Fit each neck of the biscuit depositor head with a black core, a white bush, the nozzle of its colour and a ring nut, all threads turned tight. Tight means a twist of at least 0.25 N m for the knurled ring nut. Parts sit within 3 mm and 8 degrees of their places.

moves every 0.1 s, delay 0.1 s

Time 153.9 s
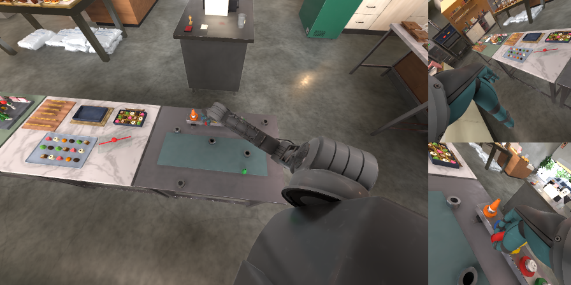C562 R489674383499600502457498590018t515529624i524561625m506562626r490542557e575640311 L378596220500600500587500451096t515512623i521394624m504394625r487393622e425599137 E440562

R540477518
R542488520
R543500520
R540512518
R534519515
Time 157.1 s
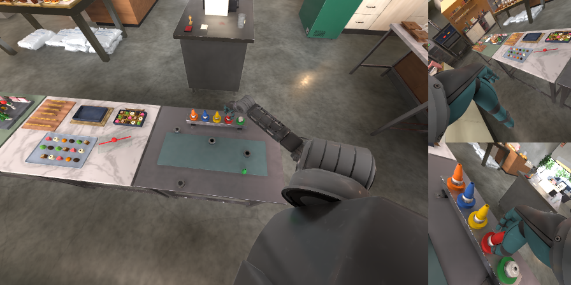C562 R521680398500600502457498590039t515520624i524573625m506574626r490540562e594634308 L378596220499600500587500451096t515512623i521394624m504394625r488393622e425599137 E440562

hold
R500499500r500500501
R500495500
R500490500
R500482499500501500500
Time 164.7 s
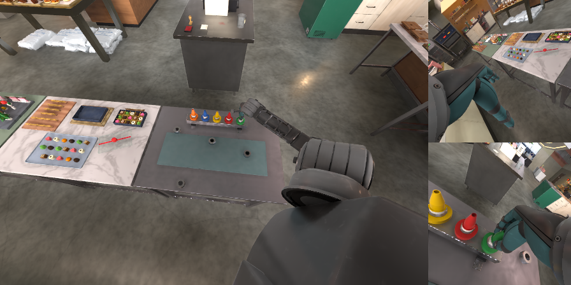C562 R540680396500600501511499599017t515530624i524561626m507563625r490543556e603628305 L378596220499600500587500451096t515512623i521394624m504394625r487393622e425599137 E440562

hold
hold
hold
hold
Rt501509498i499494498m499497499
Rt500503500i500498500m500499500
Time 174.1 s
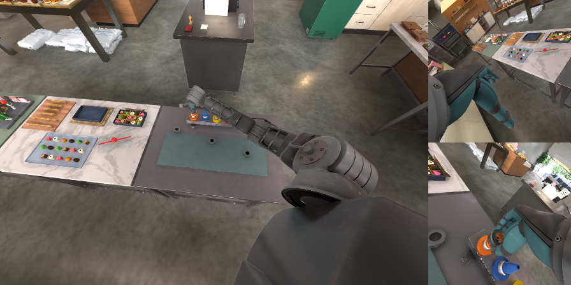C562 R464672405500600501463499593038t515519624i524572625m507573625r489542556e549628330 L378596220499600500587500451096t515512623i521394624m504394625r487393622e425599137 E440562

R499503499
R498507498
R498511498
R499513500
R500512501
R500510500
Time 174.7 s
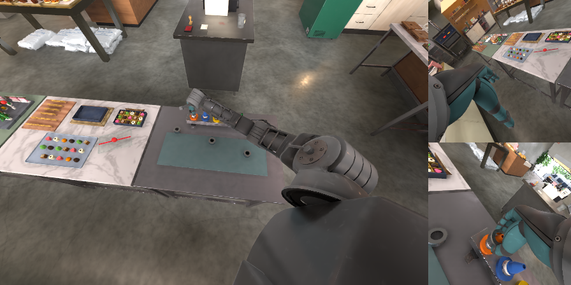C562 R464676404500600501463499593038t515519624i524572625m507573625r489542556e549629329 L378596220499600500587500451096t515512623i521394624m504394625r487393622e425599137 E440562

R500508500
R500506500
R500504500
R500503500
hold
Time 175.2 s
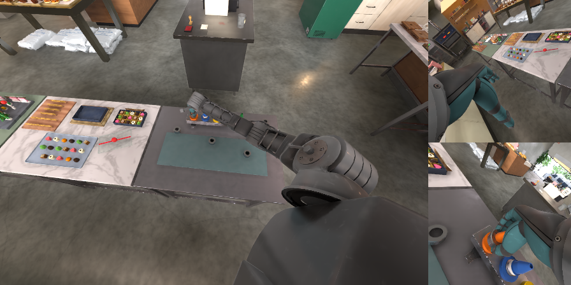C562 R464680404500600502463498593038t515520624i524572625m507573625r489542556e548630328 L378596220499600500587500451096t515512623i521394624m504394625r487393622e425599137 E440562

hold
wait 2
Rt501521495i499489498m499488496r500501499
R500500500500502500500t502524494i499488498m499487496
R500500500500511500500t502526493i499487497m499486495
R501500501500522500500t502527493e485501496
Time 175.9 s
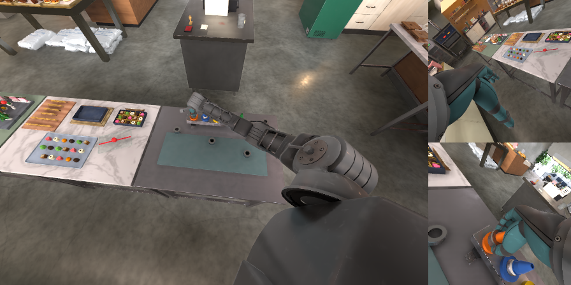C562 R463681404500600501466499594038t515520624i524572626m506573625r489543556e548630328 L378596220499600500587500451096t515512623i521394624m504394625r487393622e425599137 E440562

R500501501500531500500i498487497
R500501501500537500500
R501500500501540500500
R501501500501541499500
R501501500500540499500
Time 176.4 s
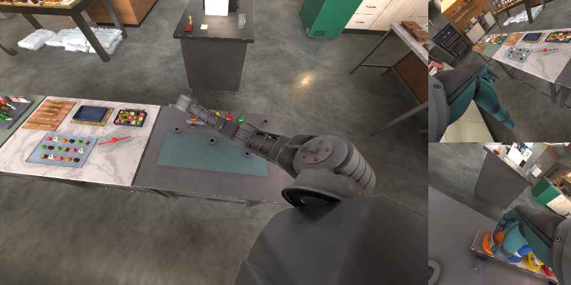C562 R464681405499600501528499596037t514520624i524571625m506573625r489543556e533629324 L378596220499600500587500451096t515512623i521394624m504394625r487393622e425599137 E440562

R501501500500537500500
R501500499501524500500
hold
hold
hold
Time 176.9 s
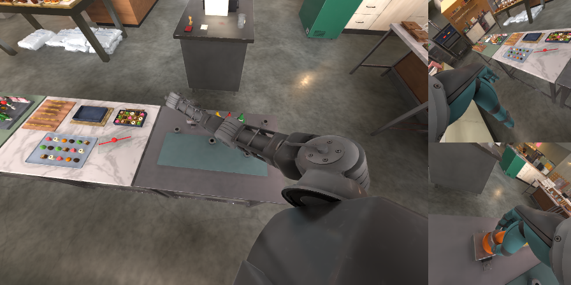C562 R464681405499600502567499574037t515520624i524572626m506573625r489543556e515618324 L378596220499600500587500451096t515512623i521394624m504394625r487393622e425599137 E440562

R500502499t501515497i499492499m500492498
R501502499500498499500t500501500i500499500m500499500
R501503499500493499500t500498500i500502500m500502500
R501504499499486500500t500496500i500504500m500504500
R502504499499471500500t499496500i500506500m500505500r500499502
R501501500500458500500i500505500m500504500r501498506e552529501
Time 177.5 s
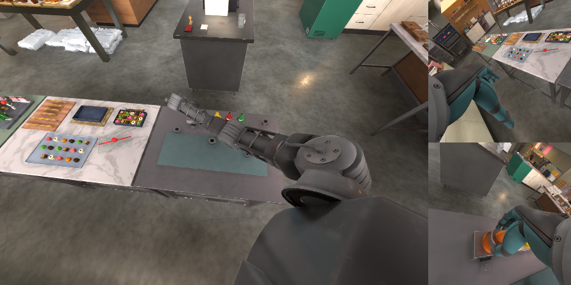C562 R464682405500600501555499584044t515517624i524575626m506576625r489543556e518621324 L378596220499600500587500451096t515512623i521394624m504394625r487393622e425599137 E440562

R501500500500451500500t500499500m500501500r501497506
R499499501499448501500i500500499r501498507
R499499500499447501500r500499505
R500499500500448501500
R500499500500451501500
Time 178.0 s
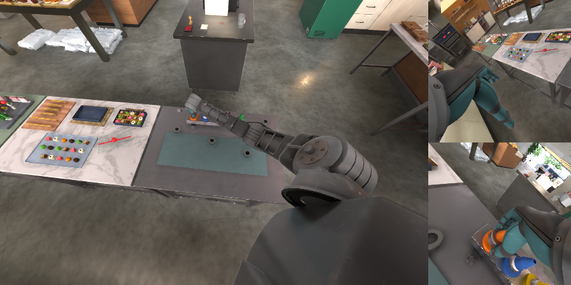C562 R464682404501600501466499594048t515515624i524578625m506578625r490540565e545630327 L378596220500600500587500451096t515512623i521394624m504394625r487393622e425599137 E440562

R499498501500454501500r500500501
R499498501500457501500
R499499501500459501500e501480518
R500499501499460501500
R500499502499461501500
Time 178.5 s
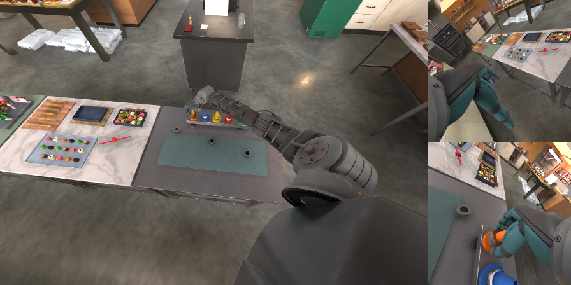C562 R464682404501600502408500540048t515515624i524578625m506578625r490540566e553623336 L378596220499600500587500451096t515512623i521394624m504394625r487393622e425599137 E440562

R499500501499462500500
R499500499500465500500
R499498499500479501500
R500499500500492500500
hold
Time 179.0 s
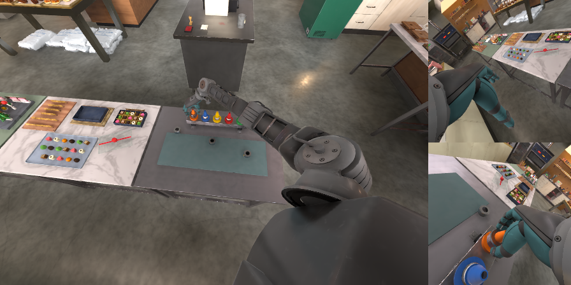C562 R464682405499600501401499487048t515515624i524578625m506578625r490540566e539613340 L378596220499600500587500451096t515512623i521394624m504394625r487393622e426599137 E440562

hold
R500500500
hold
Re498506495
Re494508493
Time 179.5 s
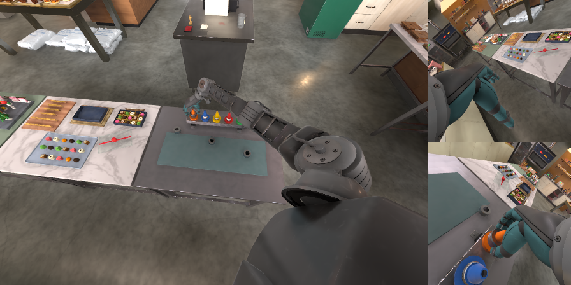C562 R464682405500600501401500486048t515515624i524578625m506578625r490540566e538613340 L378596220499600500587500451096t515512623i521394624m504394625r487393622e425599137 E440562

Re493506493
Re494504494
R500500500
hold
hold
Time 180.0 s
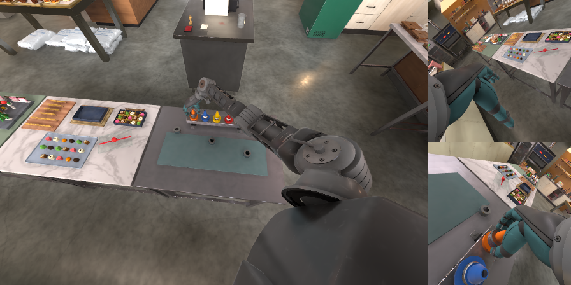C562 R464682405500600501401500487048t515515624i524578625m506578625r490540566e535616337 L378596220499600500587500451096t515512623i521394624m504394625r487393622e425599137 E440562

Rt500505500i500496501m500495500
R500500500500501500500
Rt500505500i500495500m500495500
R499500500500502500500t500499500i500494500m500495500
R499500500500504500500i500494500m500499500
R500500500500508500500t501507499i499497499m500498499
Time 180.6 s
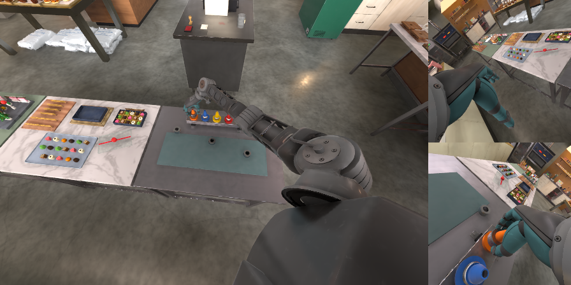C562 R464682405500600501401500488041t515517625i524573626m506574626r490540566e535616337 L378596220499600500587500451096t515512623i521394624m504394625r487393622e425599137 E440562

R501501500500523500500t502519497i499495499m500494498r500501498e518526483
R501501501501539500500t502525495i498493498m500491497r500500497
R500500500501546501500t502522495i498491498
R499500500501547501500t502523494i498489497m500489496r500500497e511525474
R499500501500547500500t503525493i498487497m500488496r500500497
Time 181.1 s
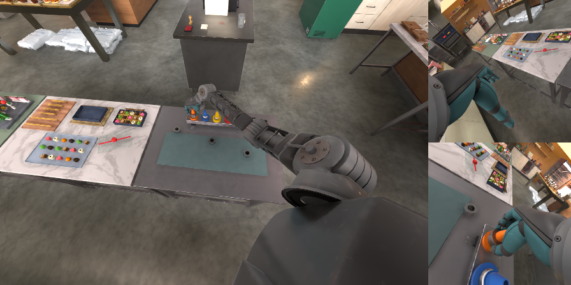C562 R464682405500600501407500538038t515520624i524573626m506573625r490540563e545629329 L378596220500600500587500451096t515512623i521394624m504394625r487393622e425599138 E440562

R499500501500548500500t503527493m500487496
R500500501500550500500r500500497
R500500500501552500500m500488496
R499500500501553500500
R500500500501553499500i498487497r500501498
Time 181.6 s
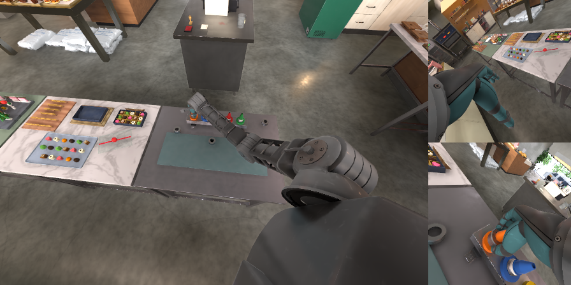C562 R464682405499600501473499596038t515520624i524572625m506573625r490540559e536636316 L378596220499600500587500451096t515512623i521394624m504394625r487393622e425599137 E440562

R500500500500550499500e456477505
R500500500500545499500
R500500500500541499500r500501499
R500500500500527499500
R500499500501511499500
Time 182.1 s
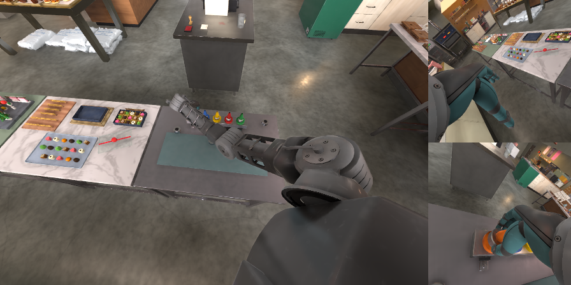C562 R464682405499600501557500582038t514520624i524572625m506573625r490542557e514623318 L378596220499600500587500451096t515512623i521394624m504394625r487393622e425599137 E440562

Rr500501499
R500500500500500500500
Rt503523495i498489498m500489497
Rt501510498i499495499m500495499
R500499500500499500500t500499500i500501500m500501500r500499501
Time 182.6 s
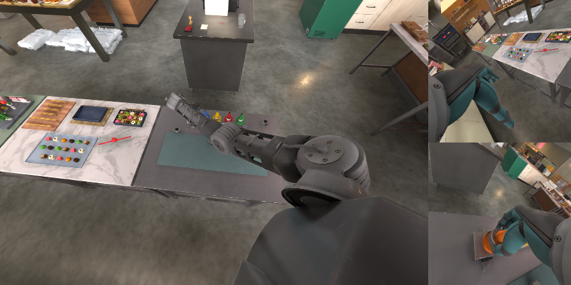C562 R464682405499600501565499576038t514520624i524573625m506573625r490543556e512620319 L378596220499600500587500451096t515512623i521394624m504394625r487393622e425599137 E440562

R500500500500495500500t500497500i500503500m500503500
R500500500500489500500t500496500i500505500m500505500
R500500500500474500500t500497500
R500501500500459500500m500502500
R501501499500450500500r500499504
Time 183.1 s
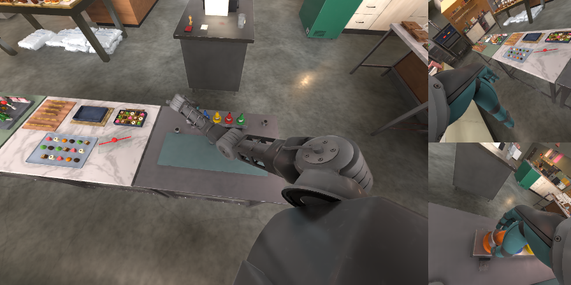C562 R464682405499600501541499591048t514515624i524578626m506578625r490542557e517626317 L378596220499600500587500451096t515512623i521394624m504394625r487393622e426599137 E440562

R500500500500448500500r500499505e547521500
R500499501500448500500r500498506
R500499501500448500500r500499505
R500499501499449501500r500500504
R500500501499450501500t501501500r500500503
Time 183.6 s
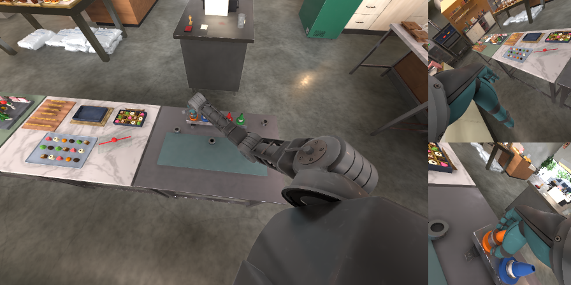C562 R464682404501600502449499586048t514515624i524578625m506578625r490540564e540636318 L378596220500600500587500451096t515512623i521394624m504394625r487393622e425599137 E440562

R501499501499451501500
R500499501499452501500
R500499501499455501500
R500499501499460501500
R500500501499463500500
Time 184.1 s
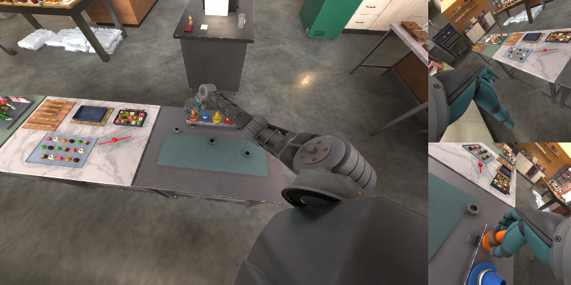C562 R464682405500600502401500516048t515515624i524578625m506578625r490540566e544626331 L378596220499600500587500451096t515512623i521394624m504394625r487393622e425599137 E440562

R500499500500473500500
hold
R501501499500497500500
hold
hold
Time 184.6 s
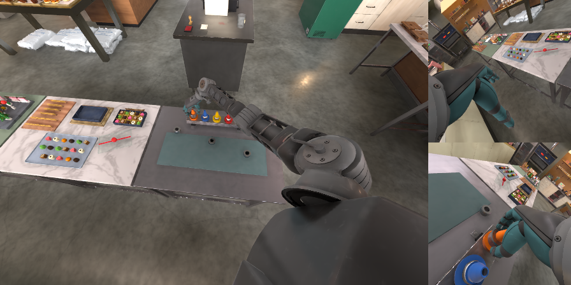C562 R464682405499600501401500485048t515515624i524578625m506578625r490540566e534615338 L378596220499600500587500451096t515512623i521394624m504394625r487393622e425599137 E440562

Rt500501500i500498500m500499500
Rt500505500i500495500m500495500
R500500500500501500500i500495500
Rt499500500i500494500m500495500
R499500500500502500500t500499500i500494500m500495500
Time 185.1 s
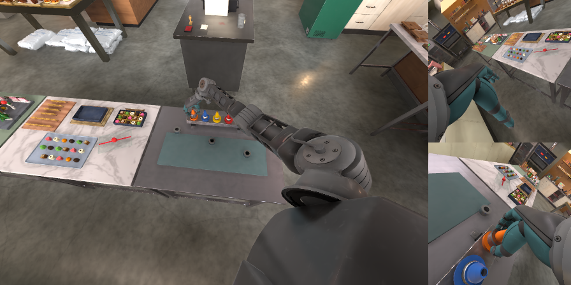C562 R464682405500600502401500485042t515517625i524574626m506574625r490540566e534615337 L378596220499600500587500451096t515512623i521394624m504394625r487393622e425599137 E440562

R499500500500504500500t500505499i499497499m500498499
R500500500500508500500t501518497i499495498m500495498r500500498
R500501500500521500500t502528494i498491498m500491497r500500497
R500500500500535500500t503529492i498488497m500489496e522535475
R500500500500542500500t503529492i498487497m500488496r500500497
